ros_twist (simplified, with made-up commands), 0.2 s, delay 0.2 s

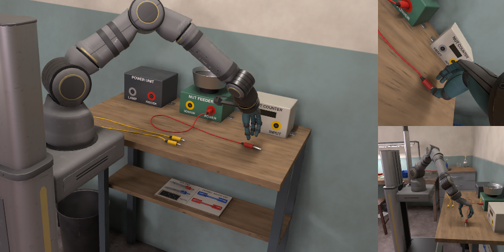R 442 -387 850, -1 -11 -99, 99 -14 0, 24, tips 12 22 104, 18 58 106, 4 58 105. Base. Camera -721 -694 1381, 84 37 -40, 43 -90 7

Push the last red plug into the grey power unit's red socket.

twist: {linear: {x: 0.017, y: 0.025, z: -0.059}, angular: {x: 0.02, y: 0.02, z: 0.00}}
gripper: {position: 0.024}
thumb: {thumb_x: 0.000, thumb_y: 0.000, thumb_z: 0.000}
index: {index_x: 0.000, index_y: 0.000, index_z: 0.000}
middle: {middle_x: 0.000, middle_y: 0.000, middle_z: 0.000}
cmd_vel: {linear: {x: 0.000, y: 0.000}, angular: {z: 0.00}}
